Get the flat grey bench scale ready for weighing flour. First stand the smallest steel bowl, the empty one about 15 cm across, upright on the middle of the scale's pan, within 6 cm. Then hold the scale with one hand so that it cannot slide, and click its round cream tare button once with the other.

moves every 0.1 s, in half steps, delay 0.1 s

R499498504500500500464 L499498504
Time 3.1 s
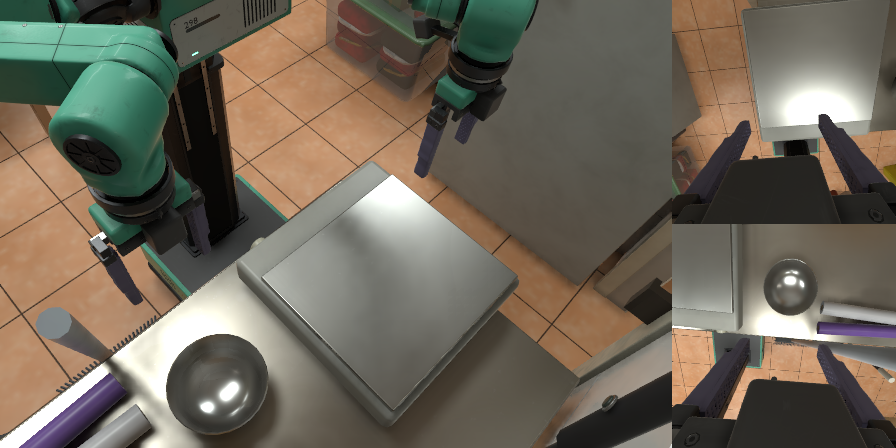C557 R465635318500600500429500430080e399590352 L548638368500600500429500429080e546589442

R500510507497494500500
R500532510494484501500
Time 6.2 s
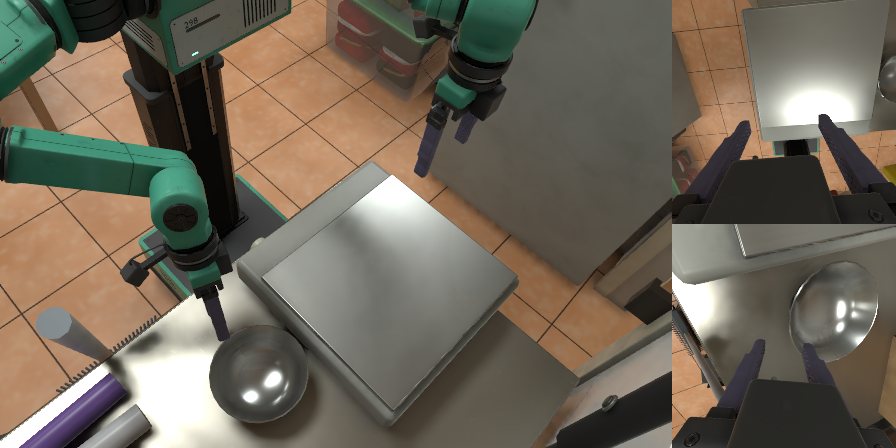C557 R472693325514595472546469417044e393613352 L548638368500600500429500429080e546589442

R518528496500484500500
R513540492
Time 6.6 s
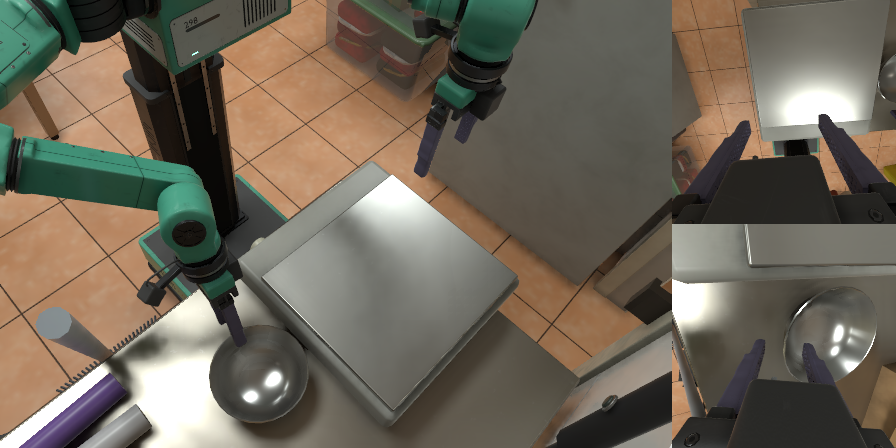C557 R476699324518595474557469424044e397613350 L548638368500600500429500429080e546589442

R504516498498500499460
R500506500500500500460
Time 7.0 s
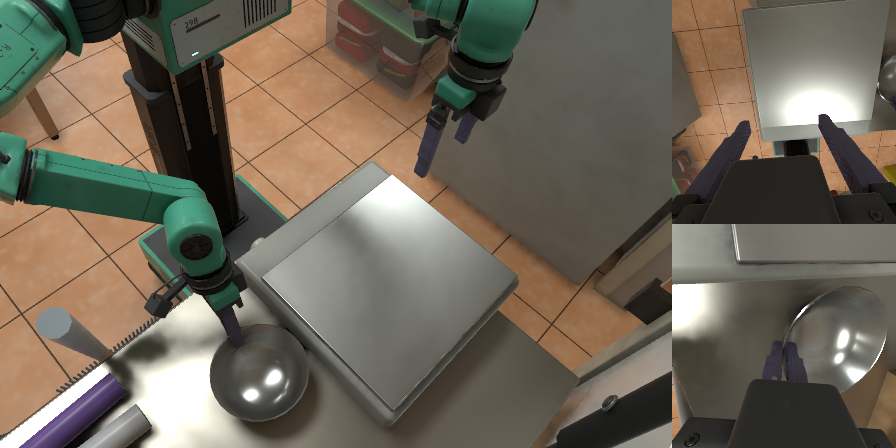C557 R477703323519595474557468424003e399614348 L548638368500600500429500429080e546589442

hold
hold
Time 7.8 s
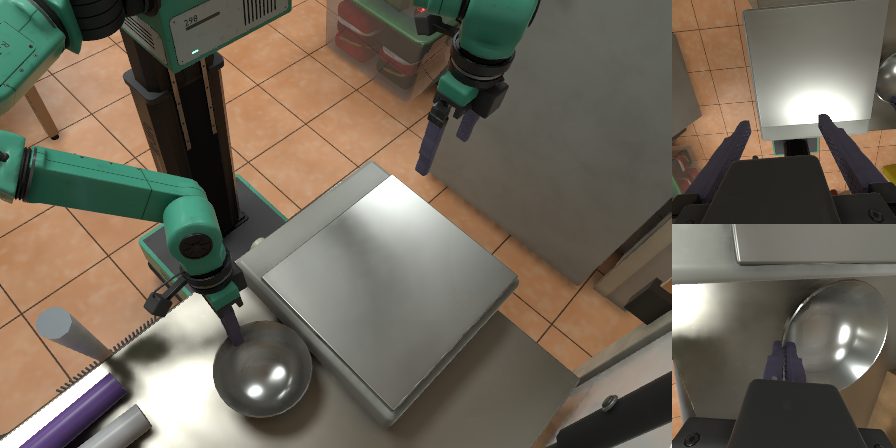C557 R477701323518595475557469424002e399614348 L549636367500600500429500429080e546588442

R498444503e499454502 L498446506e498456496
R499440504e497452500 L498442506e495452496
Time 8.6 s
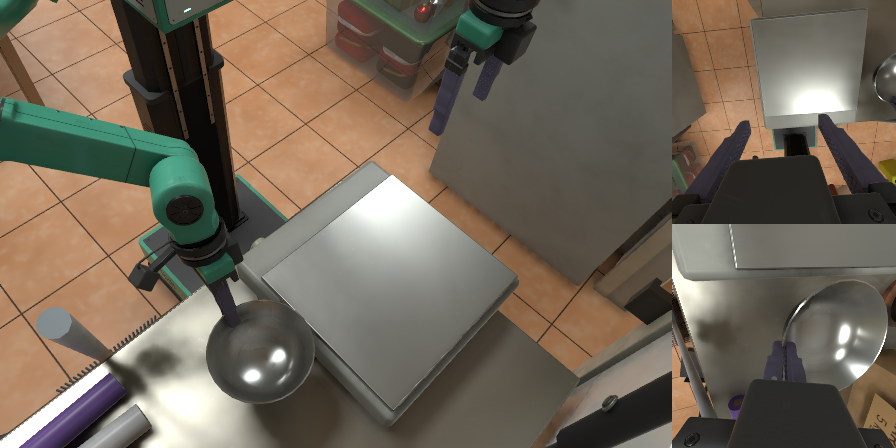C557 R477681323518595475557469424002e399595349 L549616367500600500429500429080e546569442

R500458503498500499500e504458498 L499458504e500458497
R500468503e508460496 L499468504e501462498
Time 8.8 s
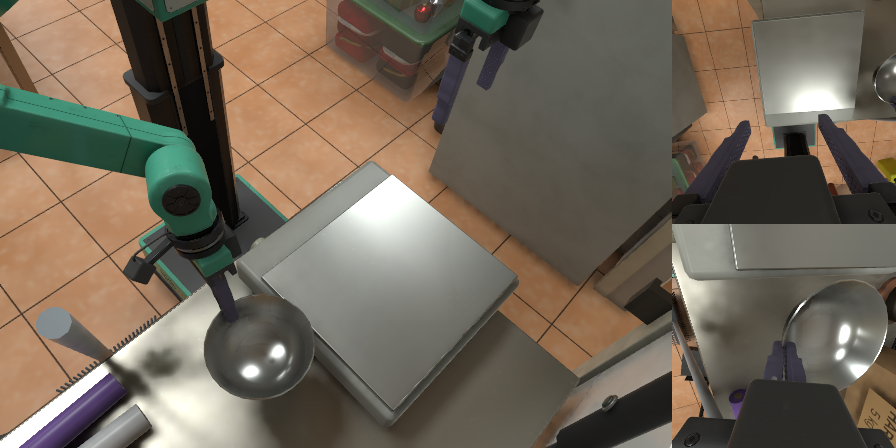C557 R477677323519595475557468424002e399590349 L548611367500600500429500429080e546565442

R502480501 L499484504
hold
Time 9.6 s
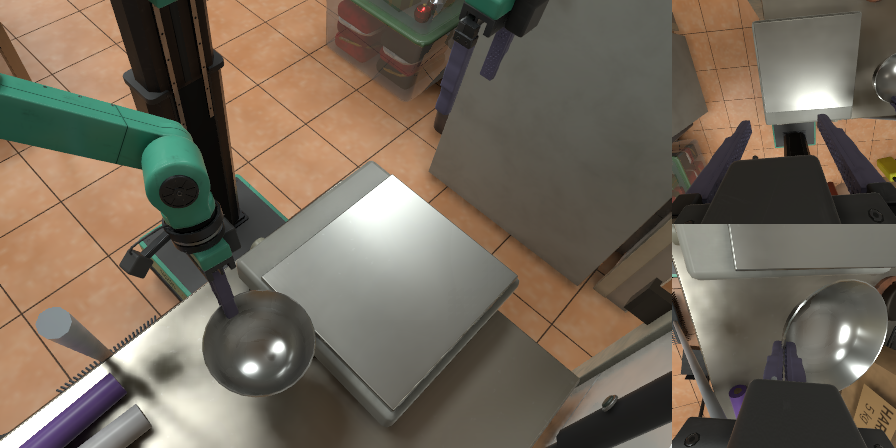C557 R477674323519595474557468424002e399585348 L548608368500600500429500429062e546560442

R557496543498496499500 L488552526496500502460
R578496559500494500500 L481572536495500504462
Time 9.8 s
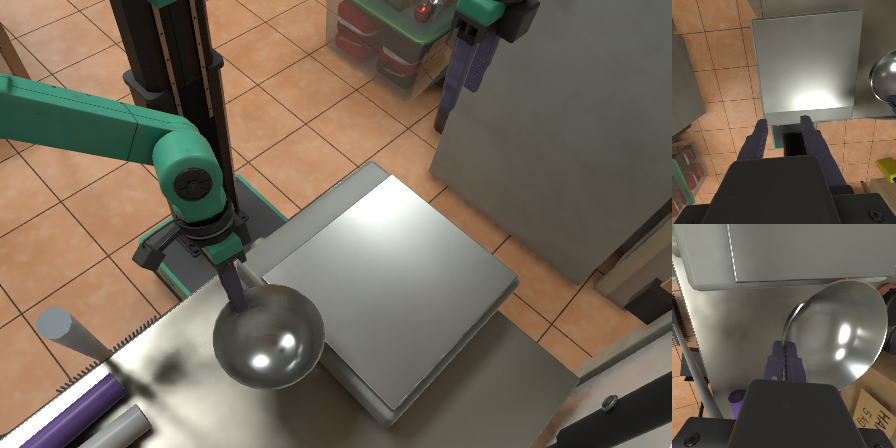C557 R482674326519595474557468425002e402585347 L547612369500600499429499429024e548561444

R588496566500492500500 L477584540494500505500
R591496569498492499500e592504484 L477588540494500505500e526532545
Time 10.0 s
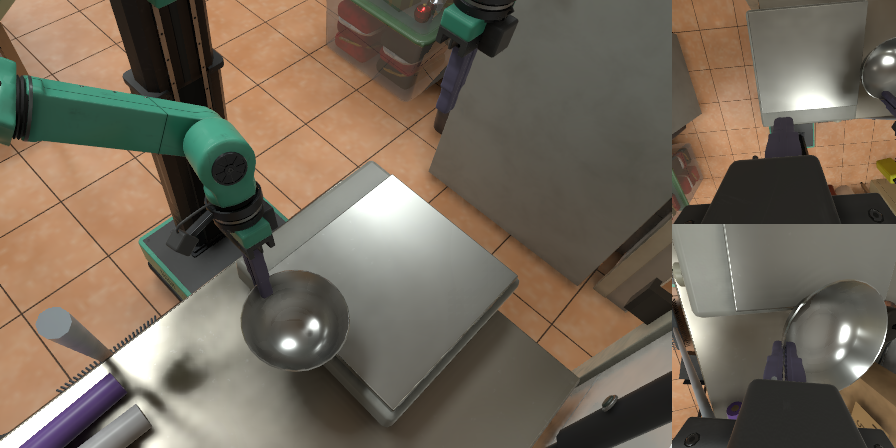C557 R491674332519595475559468426002e409586345 L545621373498600497429497429000e552564448

R589496568500492497500 L474588541494502505500e521532541
R587496568500492497500 L473588539494502505500e518536539
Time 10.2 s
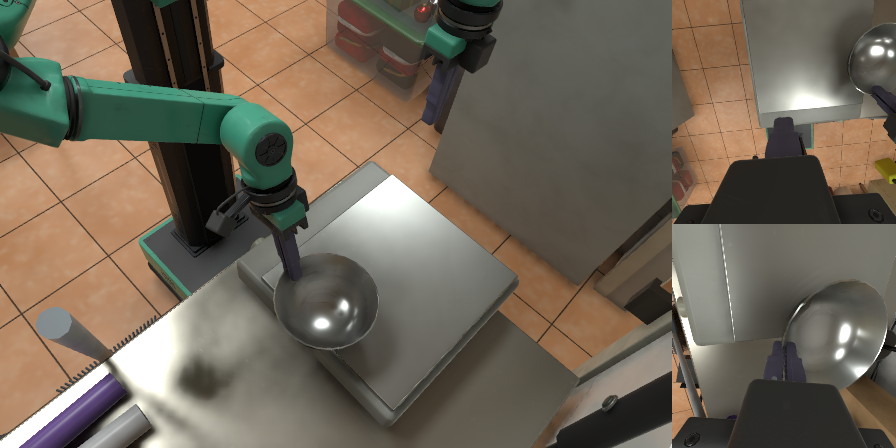C557 R501674340520595475562468428002e420587343 L543631377497600495429494430000e555568453

R587496568500492497500 L473588539494500505500e515538536
R586496565498492499500 L473588539494500505500e512540534
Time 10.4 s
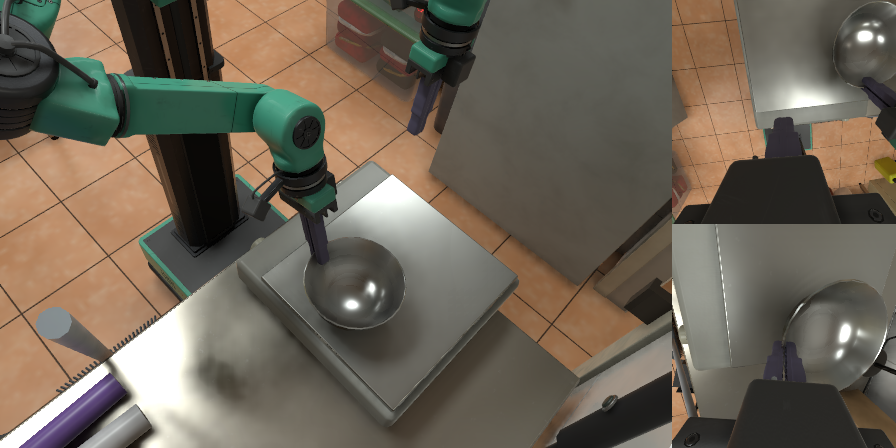C557 R511674347521595476563468430002e430587343 L540641381495600492429491430000e557571458

R573504556 L474588538494500505500e508538529
R551516541500496497500 L475588539492500504500
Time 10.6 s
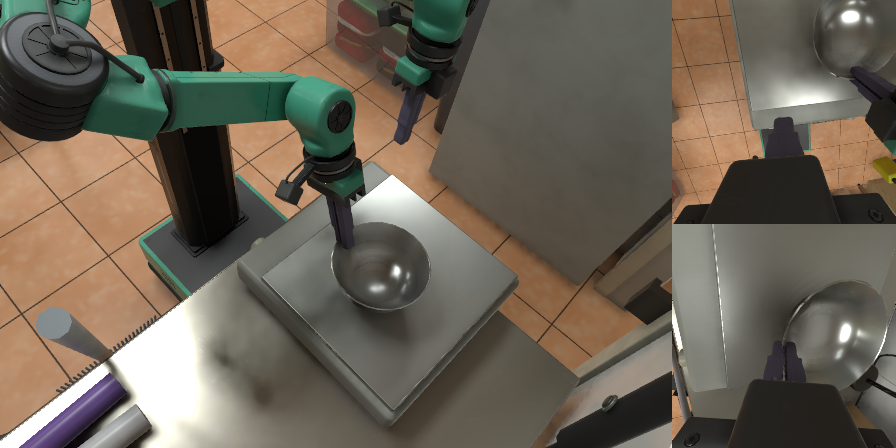C557 R521674353521595476565468431002e440589344 L537651385493599490429488430000e558576462

R529524525 L474586538492500504500
R512528511500498497500 L471586538494502505500
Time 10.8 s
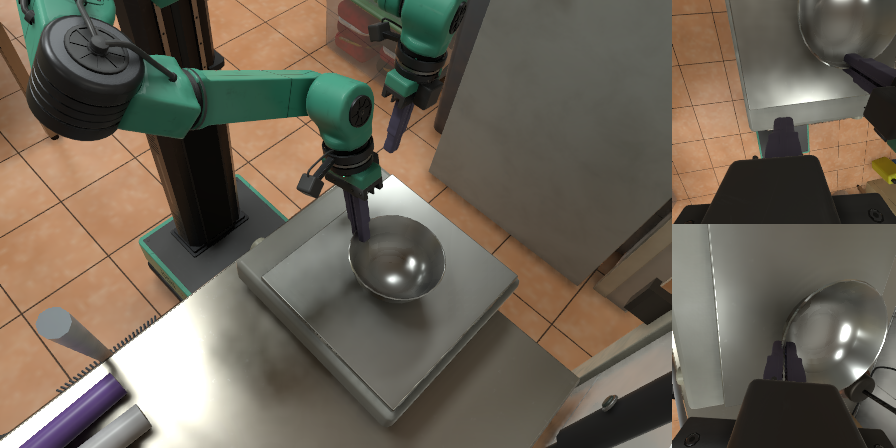C557 R526677357522595477566468432002e447591346 L535661389491599487429485431000e559580465

R500524503 L472584534495502504500
R497510500498500499531 L478578529493500502500
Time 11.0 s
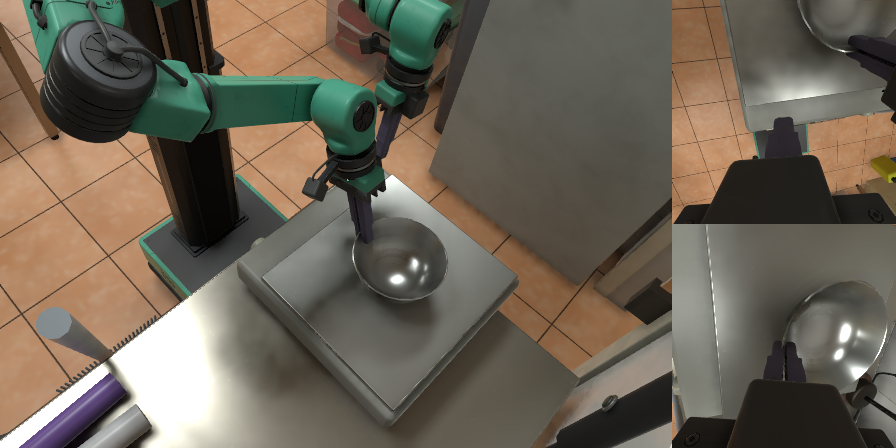C557 R527680358522595477566468432002e449593348 L532671393489598485429482432000e559585468

R498502499 L486554519e497524508
R500500500500500500500 L494522508
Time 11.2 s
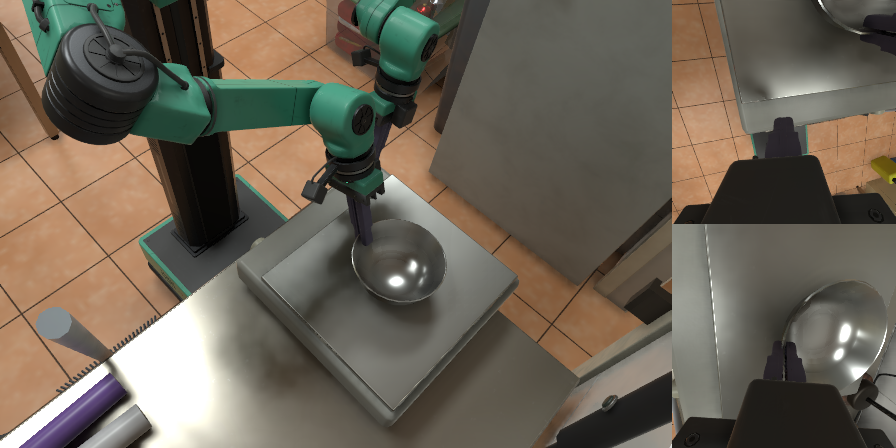C557 R527681358522595476566468432002e450594348 L530679396488598484430480432000e559589470

R497498500
hold
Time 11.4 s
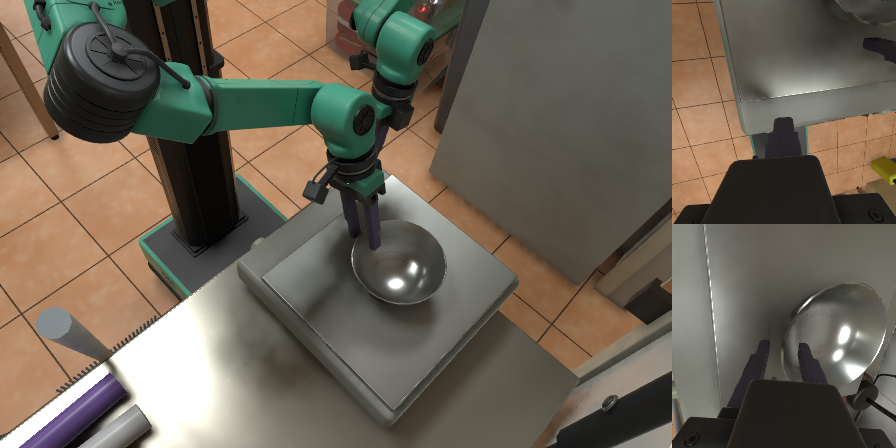C557 R527681358522595477566468432033e450594348 L530681396488598483429480432000e559590470

hold
L499498502
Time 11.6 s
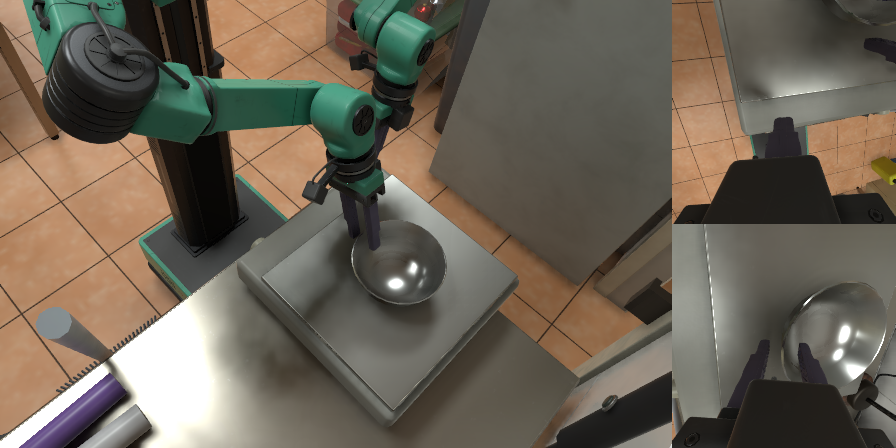C557 R527681358522595477566468432033e450594348 L530681396488598483429480432000e559590470

hold
hold
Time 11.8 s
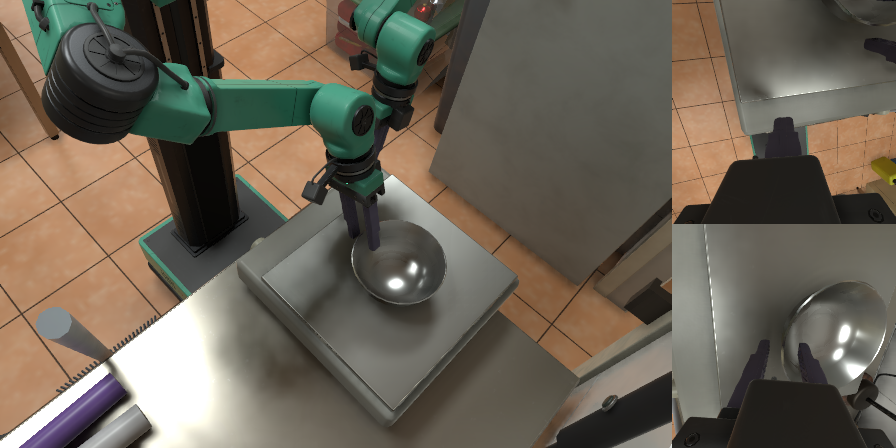C557 R527681358522595477566468432033e450594348 L530681396488598483430480432000e559590470

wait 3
R497500500
L497496500
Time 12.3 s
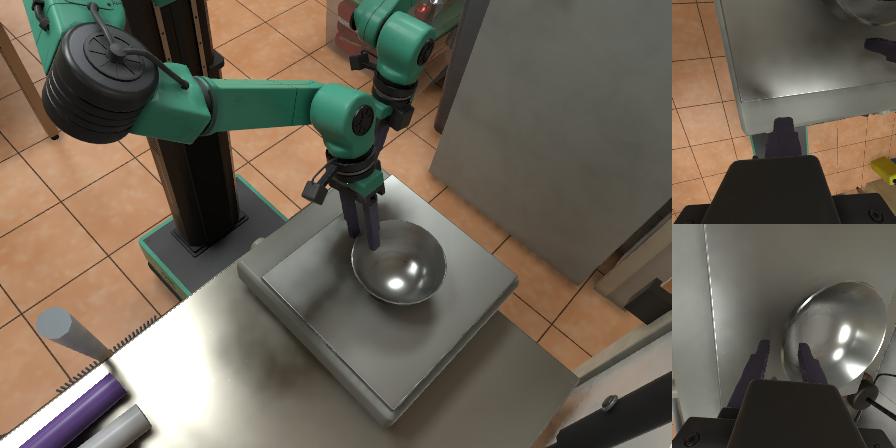C557 R527681358522595477566468432033e450594348 L530681396488598483430480432000e559590471

R497498500
hold
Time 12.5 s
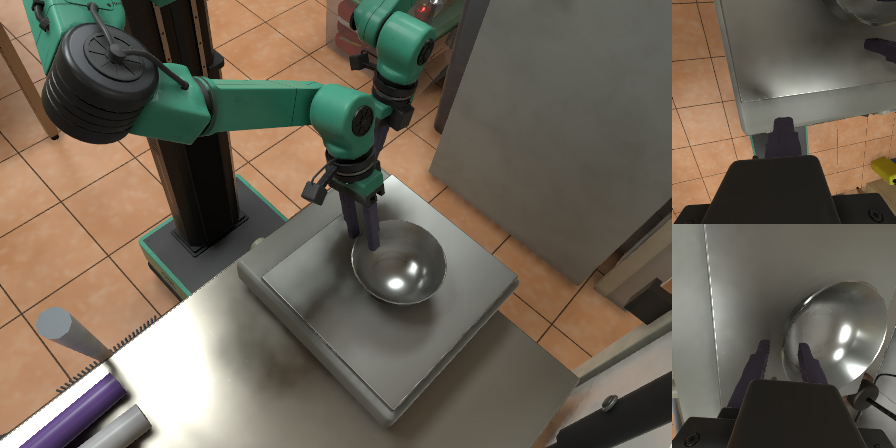C557 R527681358522595477566468432033e450594348 L530680396488598483430480432000e559590471

hold
R492476507 L496514505499500502500
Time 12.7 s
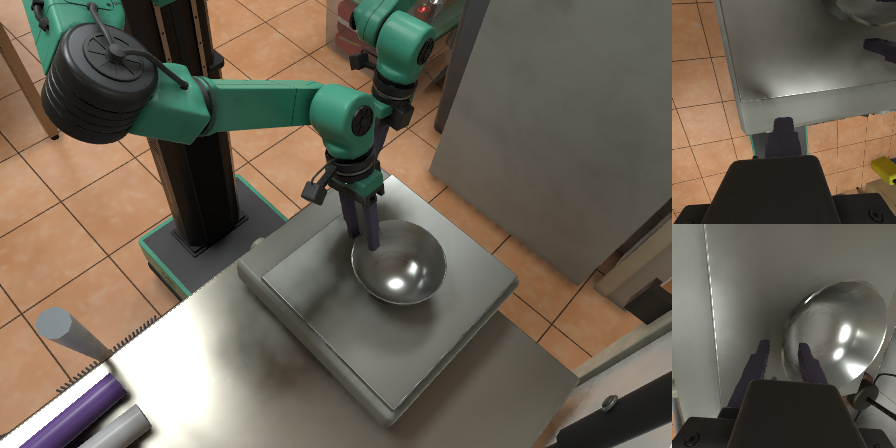C557 R527681358522595477566468432033e450594348 L530680396488598483430480432000e559590470

R482452514 L492530507
R460446523 L492538507
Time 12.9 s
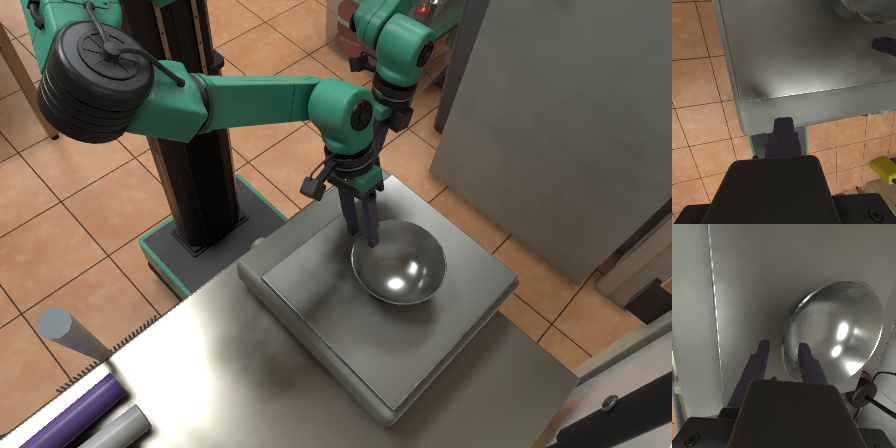C557 R526678358522595477566468432033e449593348 L529683397488598483430479432000e559591471

R434456528 L494540505
R414488528498500499500e442494484 L496536502500500500500
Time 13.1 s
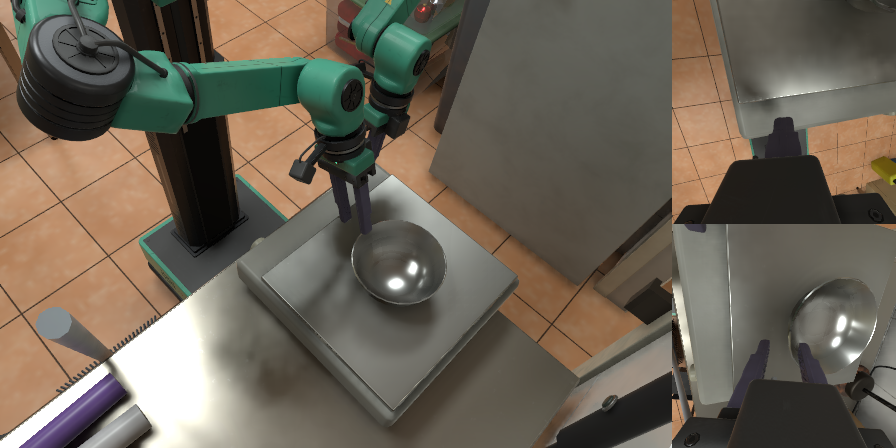C557 R521672361523595477566467432033e445590346 L529687397488598483430479432000e558593470

R401522525498500499467e434508488 L497528500
R396538524e432518494 L497520500
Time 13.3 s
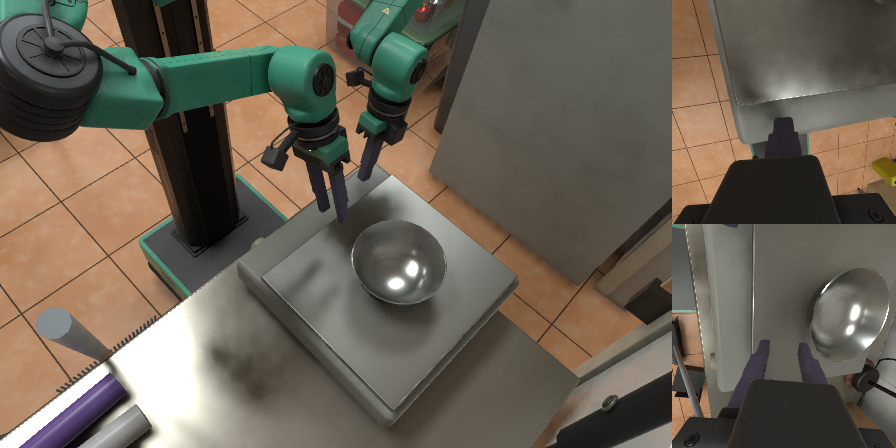C557 R511672364523594476566466433033e439589344 L529691397487598483430479432000e558595469

R396542524e424530500 L499512502
R398542526500500500500e412544511 L499510502
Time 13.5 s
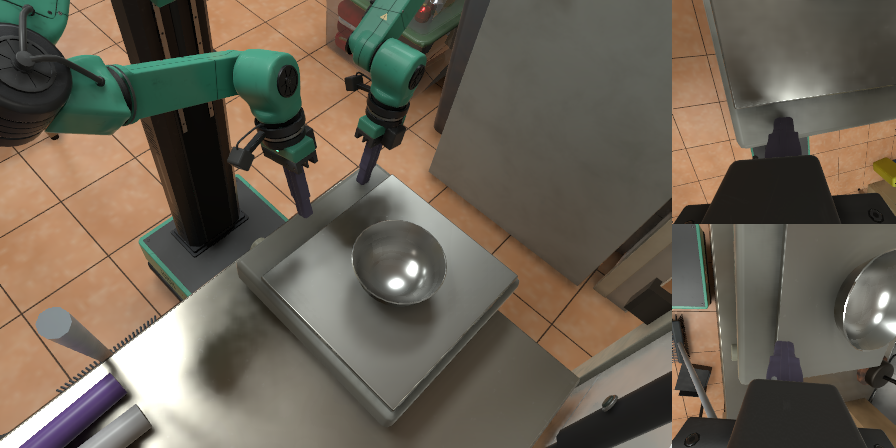C557 R500676367524594476566466433000e431591343 L528693397487598483430479432000e557597468

R402542526e406548522 L499510502
R418552518e425538523
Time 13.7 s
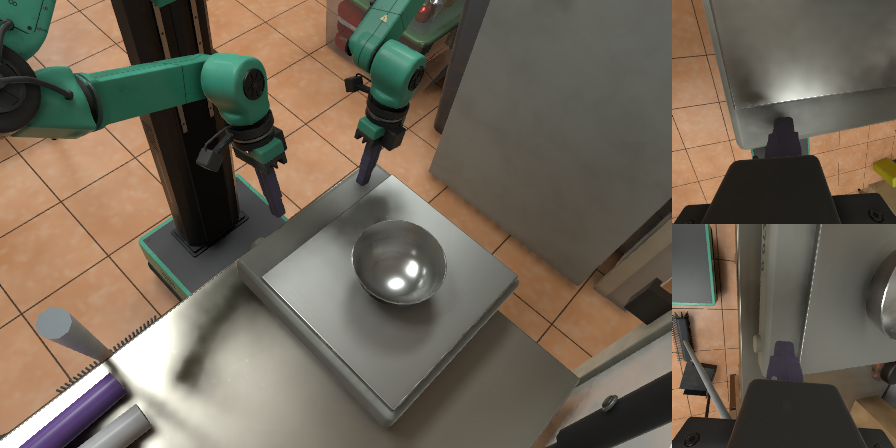C557 R489681370524594476566466433000e421596344 L528693397487598483430479432000e557597468

R438562509500500500500e449530521
R467568500e474530518
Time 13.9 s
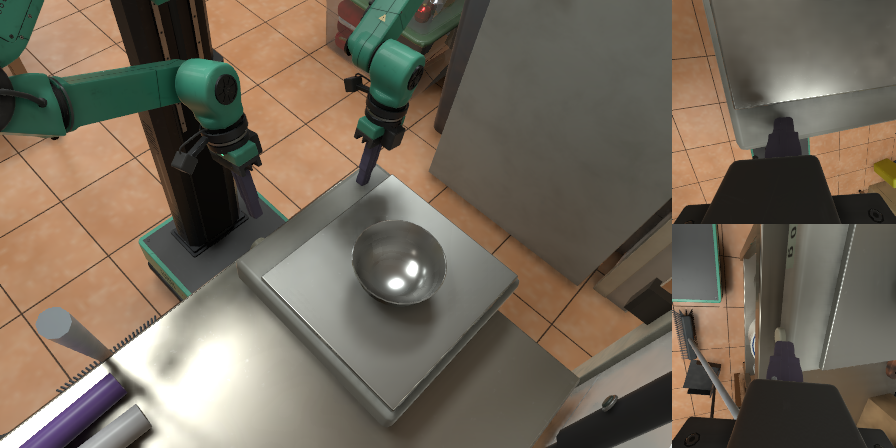C557 R480687371524594476566466433000e412600347 L528693397488598482430479432000e557597468

R488568496
R498556496
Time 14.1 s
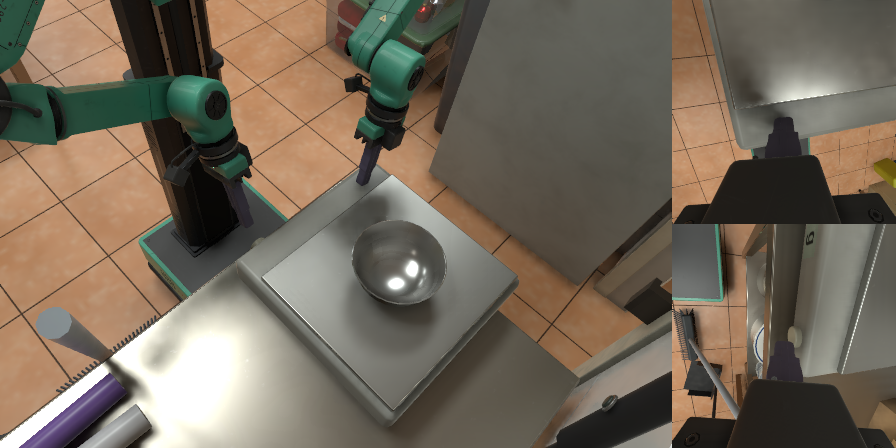C557 R478695371524594476566466433000e409604349 L528693397488598483430479432000e557597468

R504540495
R504520498
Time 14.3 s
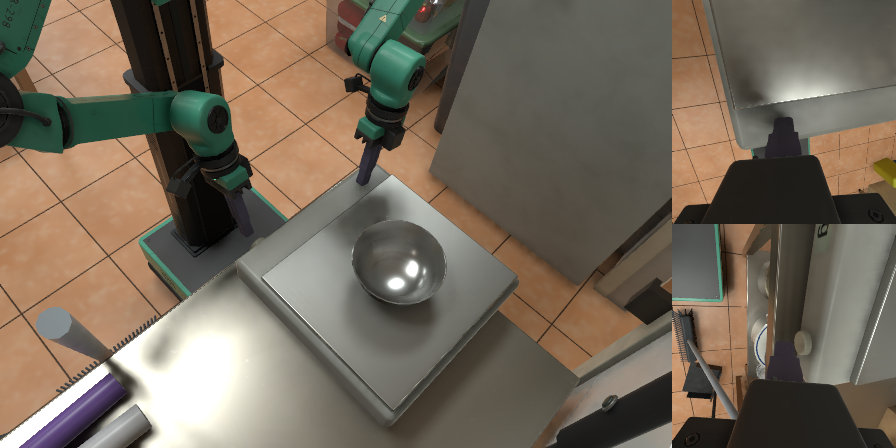C557 R478701370524594476566466433000e411606350 L528693397488598483430479432000e557597468

R502506501
R500500500
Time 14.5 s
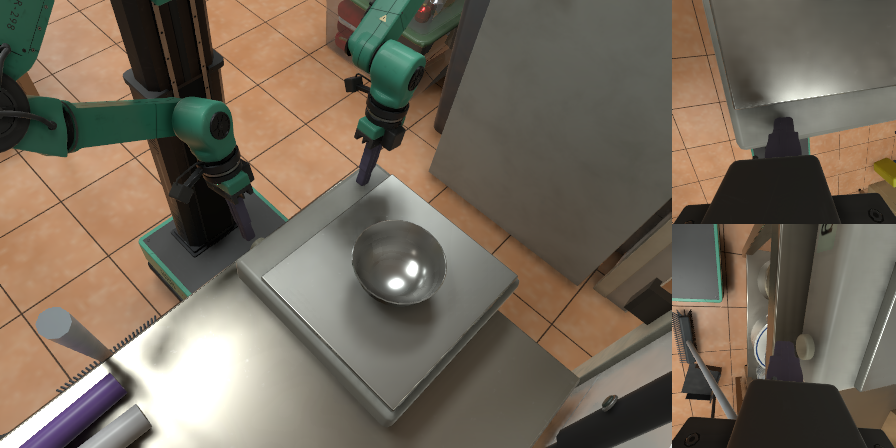C557 R478702370524594476566466433000e412608350 L528693397488598483430479432000e557597468

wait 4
R501500498
hold
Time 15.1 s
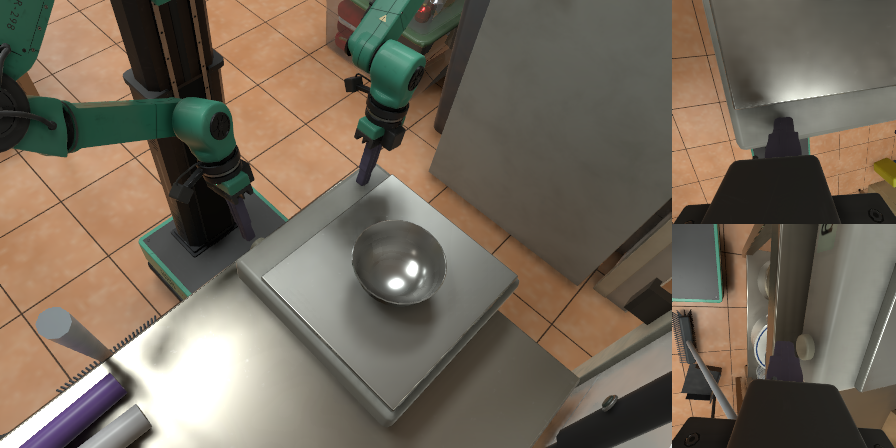C557 R478702370524594476566466433000e412608350 L528693397488598483430479432000e557597468

hold
hold
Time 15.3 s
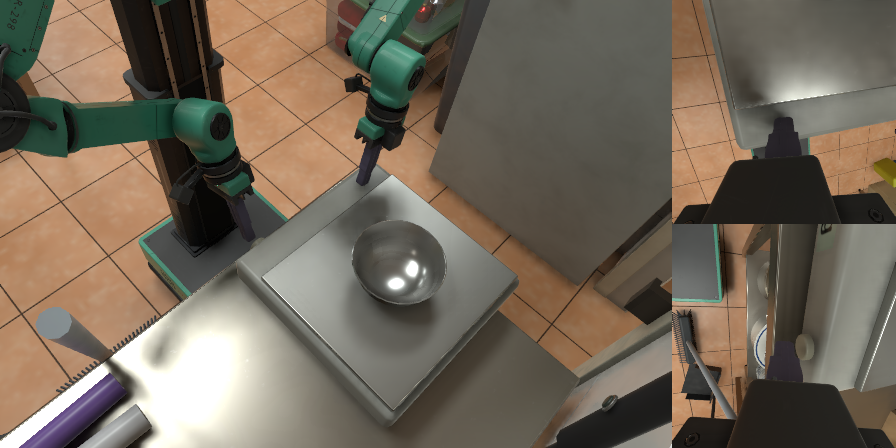C557 R478702370524594476566466433000e412608350 L528693397488598483430479432000e557597468

R506498495
R513498490498500499500
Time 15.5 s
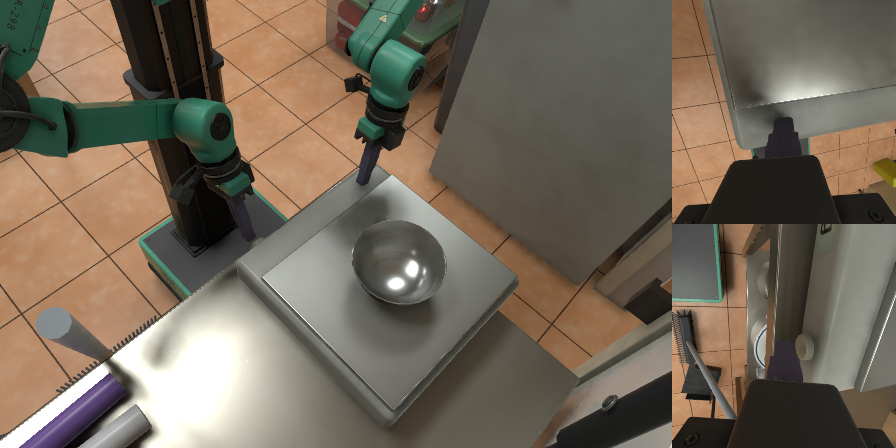C557 R478702370524594476566466433000e412608350 L528693397488598483430479432000e557597468

R515498486
R514498488
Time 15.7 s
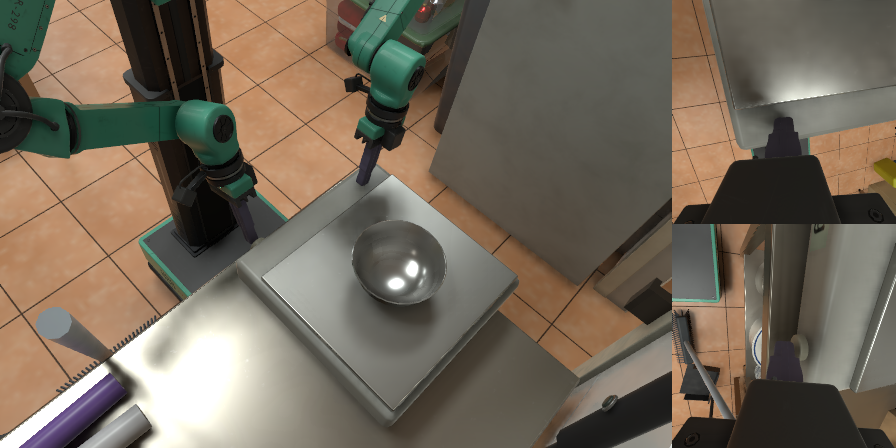C557 R480702369524594475566465433000e413608350 L528693397488598483430479432000e557597468

hold
R501500498
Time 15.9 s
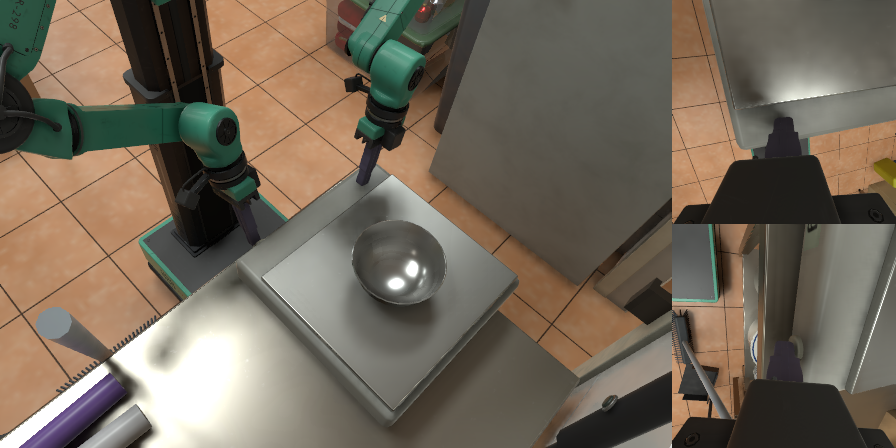C557 R481702368524594475566466433000e413608350 L528693397488598483430479432000e557597468

R489500512
R478498523
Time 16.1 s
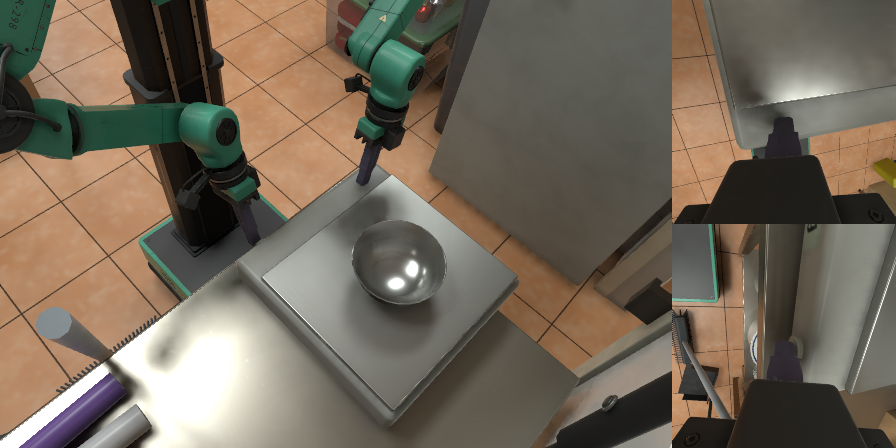C557 R481702368524594475566465433000e413608350 L528693397488598483430479432000e557597468

R482500517
R492500507
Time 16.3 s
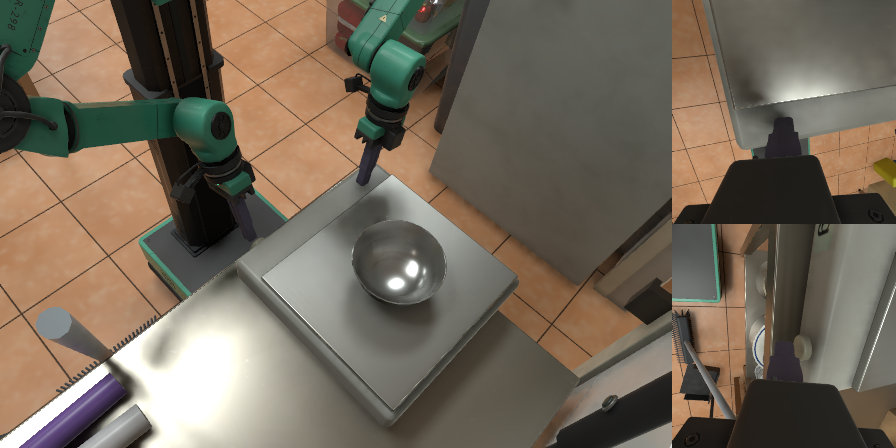C557 R478702371524594475566465433000e412608351 L528693397488598483430479432000e557597468

hold
hold
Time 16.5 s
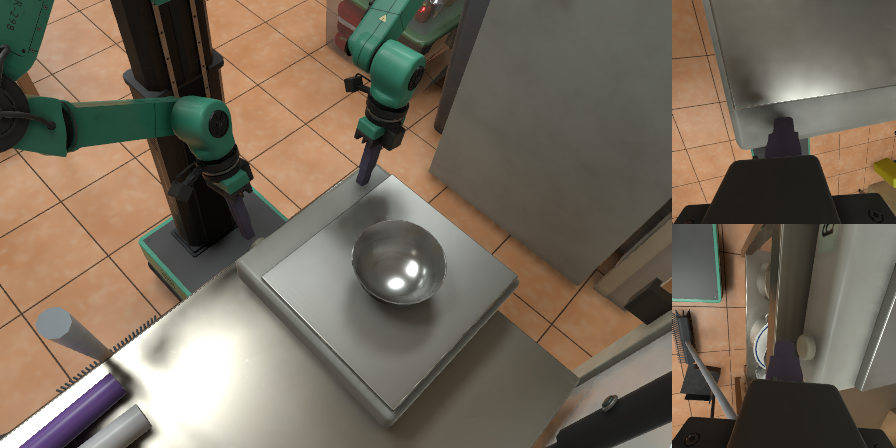C557 R478702371524594475566465433000e411608351 L528693397488598483430479432000e557597468

R495482504506500505500 L495488506
R490458510512500511500 L489464512
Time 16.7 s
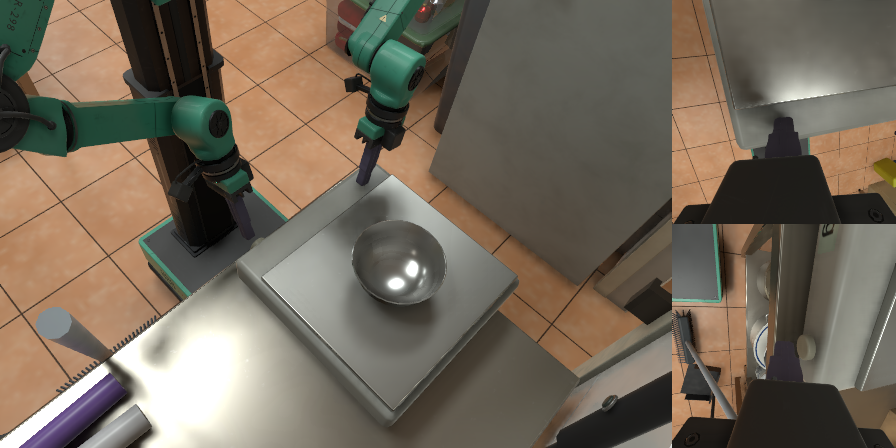C557 R478702371524594476566466433000e411608351 L528693397488598483430479432000e557597468

R485432516517500518500 L481432518e509468527
R480414520520500523540 L473412529500500500540e510456533
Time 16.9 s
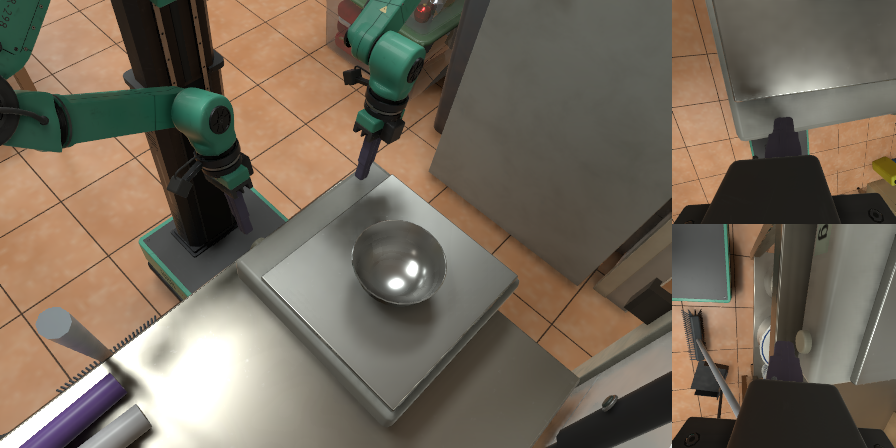C557 R477696372519596481567473431000e410605350 L527688399487598483430479432000e558596470

R485410516522500524540 L465412536500500500540
R492418511522500521540 L465424536500500500540
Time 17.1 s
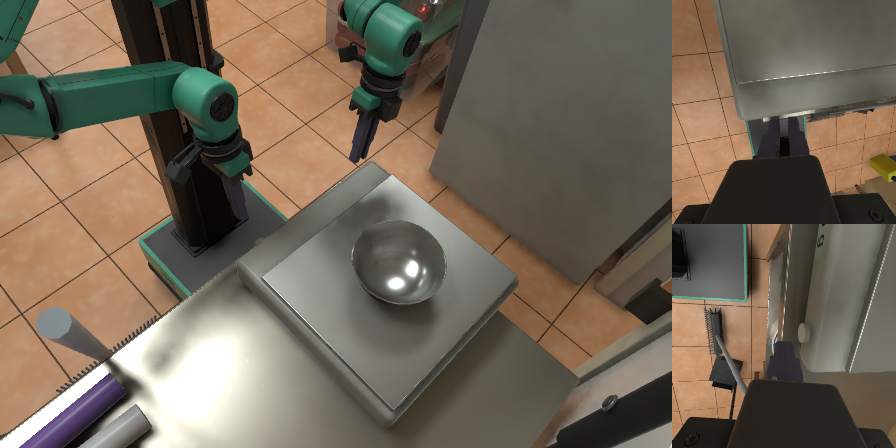C557 R475686373511599489569484429000e408600348 L524678402488598482430479432024e559591474

R497442508515498516540e497492498 L476448525502500501540
R501466506510498510540e489532514 L488472513502500501531
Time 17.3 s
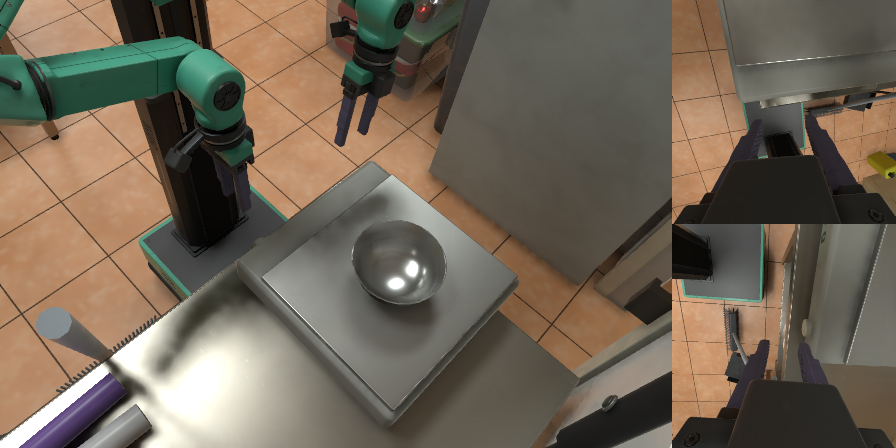C557 R475678374505600496570494429043e408596347 L521671406488598482430479432064e559588478

R500480503507500508537e481560528 L491482508
R496486499504502505500e481554528 L491486508
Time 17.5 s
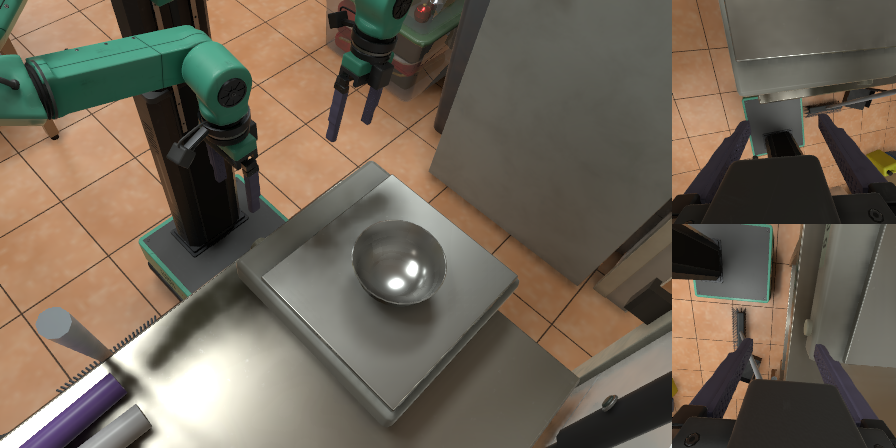C557 R475675375502600499570499429080e406599348 L520669406487598482430479432080e559587480

Re491528516 L494492505
R497498500
